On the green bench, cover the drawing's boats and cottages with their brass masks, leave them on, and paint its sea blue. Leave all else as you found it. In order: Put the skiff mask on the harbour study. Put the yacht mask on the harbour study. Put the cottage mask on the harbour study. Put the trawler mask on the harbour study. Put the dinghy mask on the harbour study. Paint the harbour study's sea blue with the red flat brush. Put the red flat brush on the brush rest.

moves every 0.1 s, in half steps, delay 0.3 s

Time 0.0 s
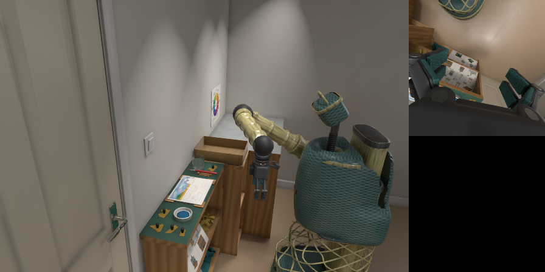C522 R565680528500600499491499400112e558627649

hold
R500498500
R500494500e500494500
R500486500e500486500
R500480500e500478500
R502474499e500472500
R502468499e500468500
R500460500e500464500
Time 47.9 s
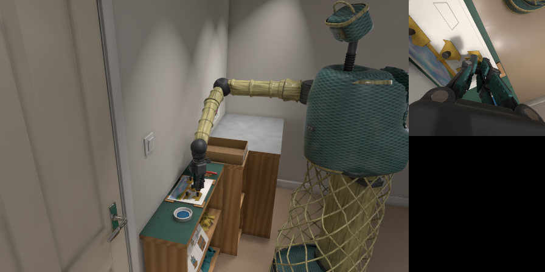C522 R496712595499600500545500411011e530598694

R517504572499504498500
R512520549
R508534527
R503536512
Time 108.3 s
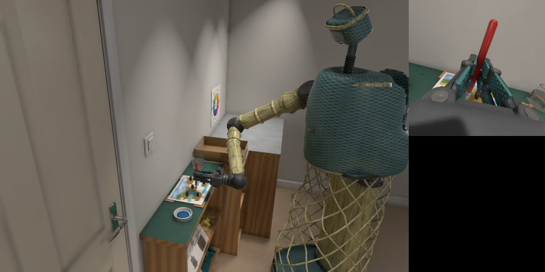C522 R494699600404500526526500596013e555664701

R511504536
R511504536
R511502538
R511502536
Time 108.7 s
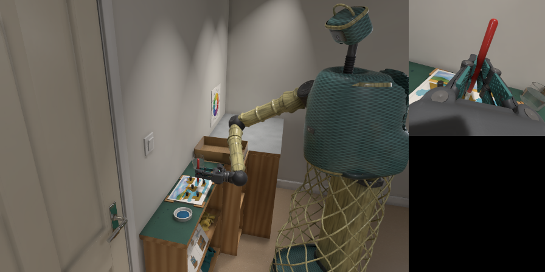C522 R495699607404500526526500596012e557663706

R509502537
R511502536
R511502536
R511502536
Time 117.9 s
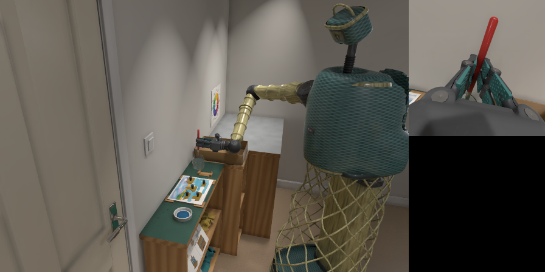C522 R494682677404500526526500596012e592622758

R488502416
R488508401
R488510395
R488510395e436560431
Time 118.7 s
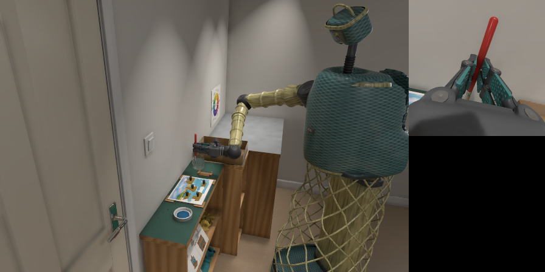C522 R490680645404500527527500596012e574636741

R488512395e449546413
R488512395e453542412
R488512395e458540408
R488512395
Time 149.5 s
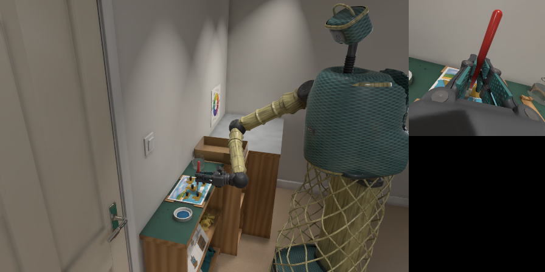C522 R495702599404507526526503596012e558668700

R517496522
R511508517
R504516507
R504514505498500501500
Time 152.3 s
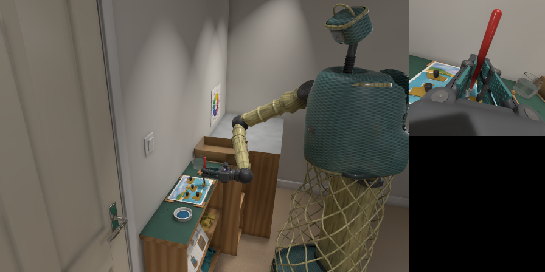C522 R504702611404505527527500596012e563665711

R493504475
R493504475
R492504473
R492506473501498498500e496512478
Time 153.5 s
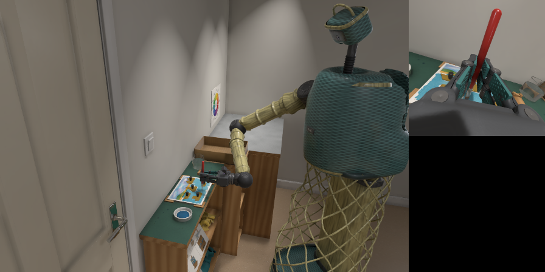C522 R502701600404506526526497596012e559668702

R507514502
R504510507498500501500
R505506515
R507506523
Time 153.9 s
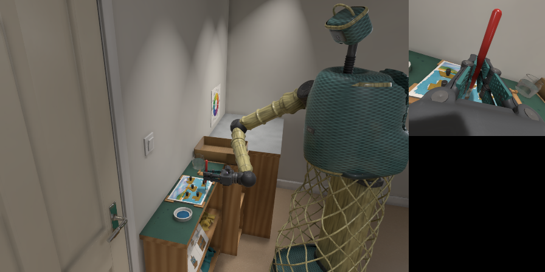C522 R507702602404505527527498596012e561669704

R508506527501502498500
R509506529
R508504527
R506504527
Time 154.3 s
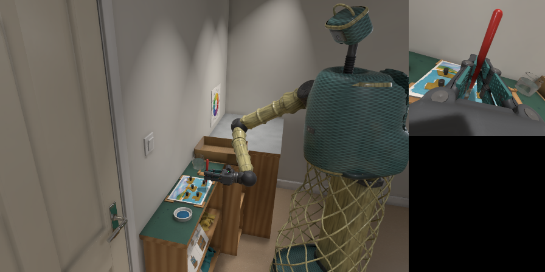C522 R508702606404506526526500596012e562668707

R506504527
R508504527502500499500
R509504529e516494525
R508504527e516494525
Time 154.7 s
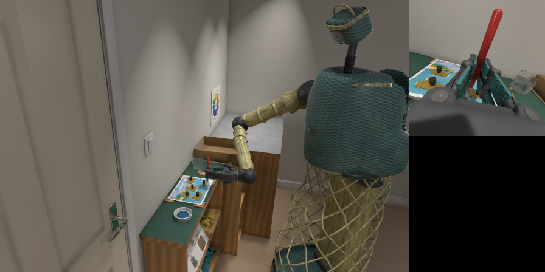C522 R509702612404505527527500596012e564666712

R508504527e513492521
R506504527
R508504527
R508504527
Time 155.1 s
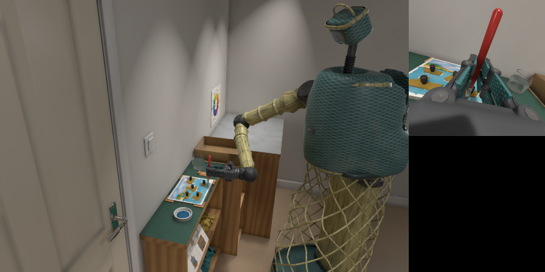C522 R511702617404505526526500596012e567664718

R508504527
R508504527
R508504527
R509504529499500498500
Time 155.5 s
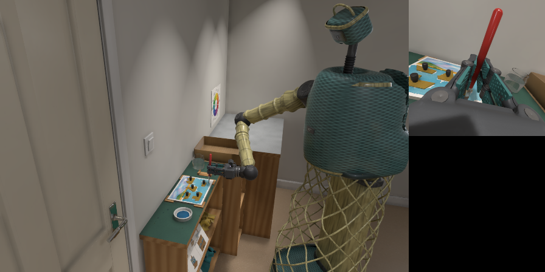C522 R512702622404505527527500596012e569662721

R508504527496500501500
R506504521
R501502512500502500500
hold
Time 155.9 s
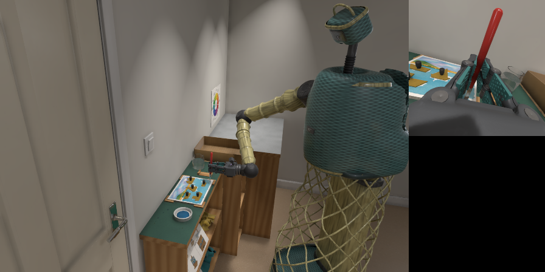C522 R514702628404505526526502596012e572659727

hold
hold
R498502494504500499500
R494504485506500498500
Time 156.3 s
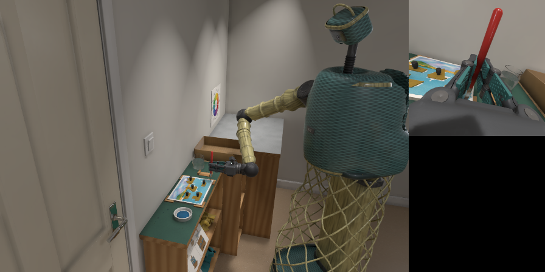C522 R514702630404505527527503596012e573658728

R492504479506500500500
R493504477506500500500
R495502483
R497498490
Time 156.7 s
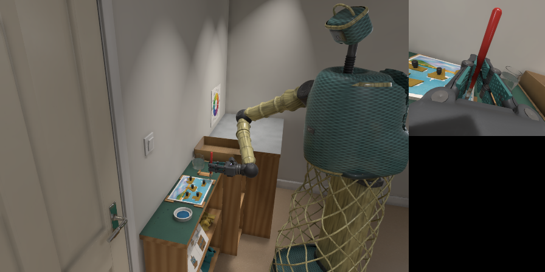C522 R514702628404505527527499596012e572659727

R496492501492498500500
R490486509490500503500
R471490509494500502500e505494509
R454496505
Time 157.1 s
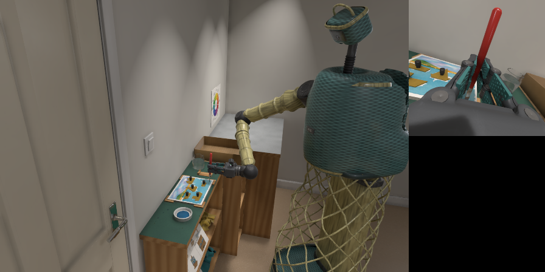C522 R513702625404504527527498596012e570660724

R451500504
R457500502
R477508500
R498514499
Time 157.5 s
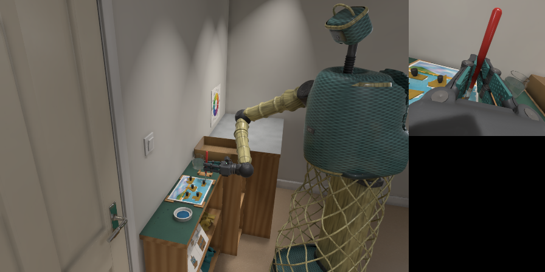C522 R504700627404504527527502596012e569658725

R506512498
hold
hold
R497486488504500499500
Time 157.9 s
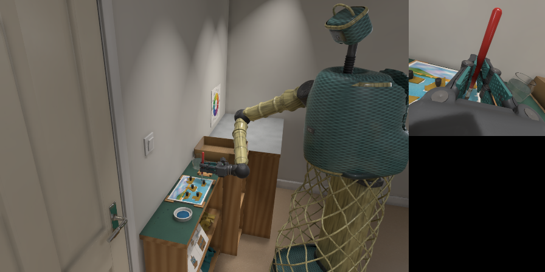C522 R501702627404504527527502596012e569658725

R494470479510500497500
R493456475
R493454471
R486468454
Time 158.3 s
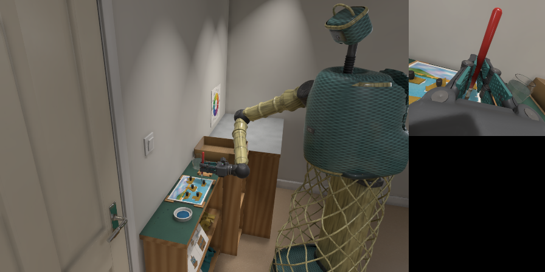C522 R501699625404504527527499596012e567657723

R479490437e472524448
R477500430e472530440
R480504433e475526443
R484524446
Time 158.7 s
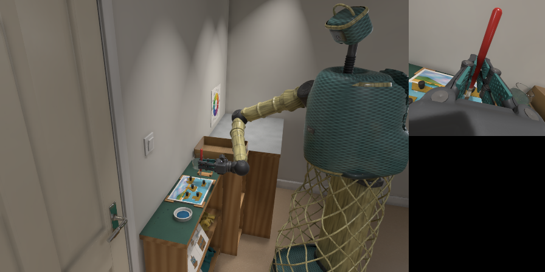C522 R498693617404504527527498596012e563657719

R488546460
R494548473
R499534484
R506516500
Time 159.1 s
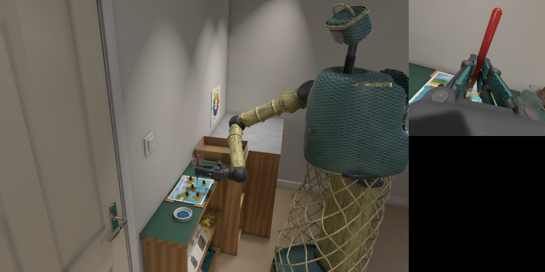C522 R494698604404504527527498596012e558665704

R509504516498500501500
R507504525
R509504529500500500500
R509504531498500501500
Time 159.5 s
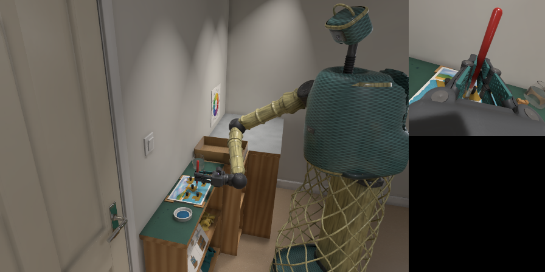C522 R494702602404503527527499596012e558667702

R509504531496500499500
R507502523
R503498512
R499492502506502498500
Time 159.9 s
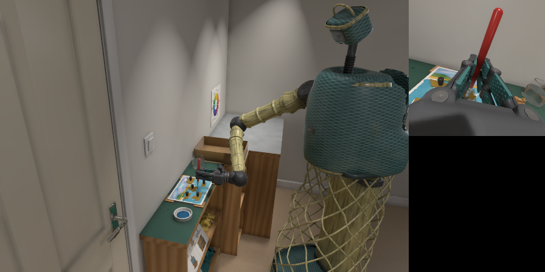C522 R496702608404503526526503596012e561665708

R498486499510500497500
R497490511508500498500e503492512
R497498526e511494522
R499508519
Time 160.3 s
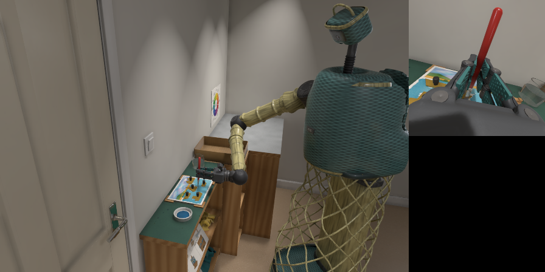C522 R496701610404503527527500596012e561664710

R502516506
hold
hold
hold
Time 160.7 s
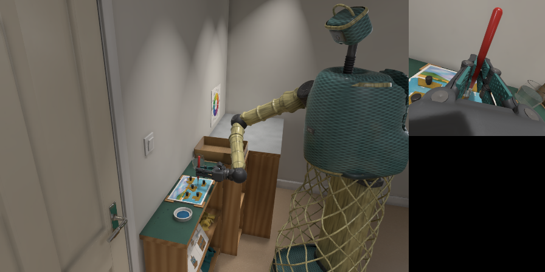C522 R496702614404504527527497596012e562663712

R502494499
R500486500
R486486502
R475494505
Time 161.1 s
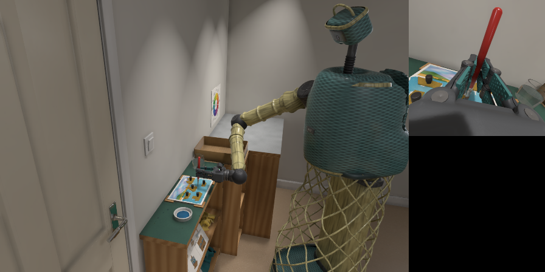C522 R496702613404503527527497596012e562663712

R473500508
R477502507
R488508501
R500514500
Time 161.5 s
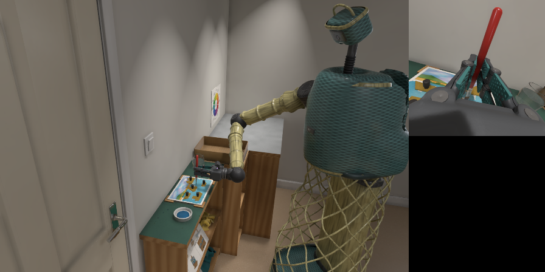C522 R492700615404503527527497596012e561661713

R506512505494500502500
R505504511490500503500
R505502511492500500500
R503498510
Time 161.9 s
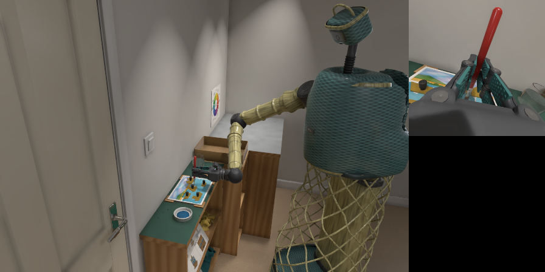C522 R490702615404503527527498596012e561661713

R498494513
R492488521
R490490524
R492498521
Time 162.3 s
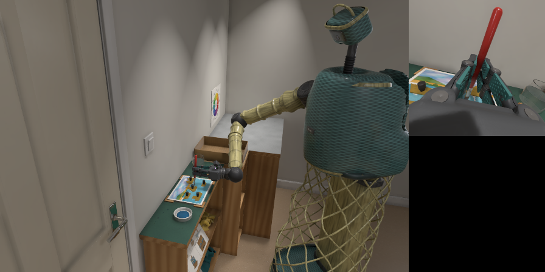C522 R491702618404504527527503596012e563660716

R497508511
R501512504e508510500
hold
R502498499
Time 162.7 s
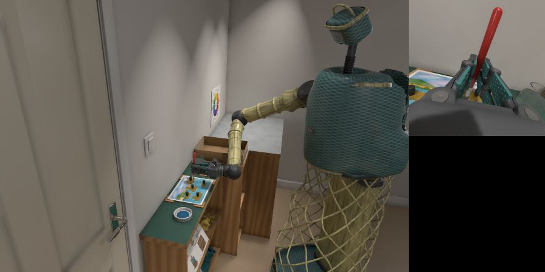C522 R489701622404504527527503596012e563658719

R506494505506500498500
R510488512512500497500
R519490528
R525496541
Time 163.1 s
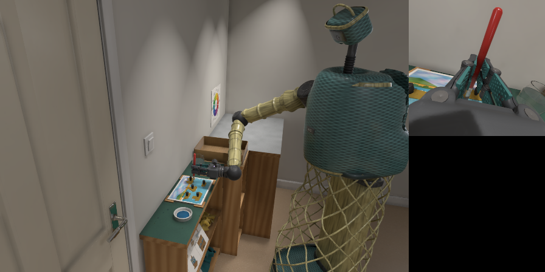C522 R489702623404504527527501596012e564659719

R523500541
R518500532
R513508521
R512514511
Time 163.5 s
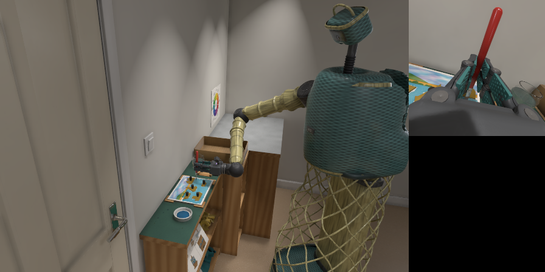C522 R493701629404504527527498596012e567656724

R507508508496500501500
R505502509490500503500
R502502508
hold
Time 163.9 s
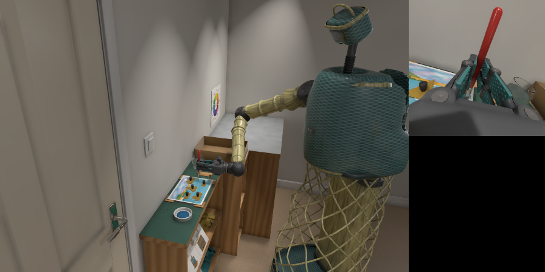C522 R496702633404503527526498596012e570654728

hold
hold
R500488494506498498500
R497474490512494497500
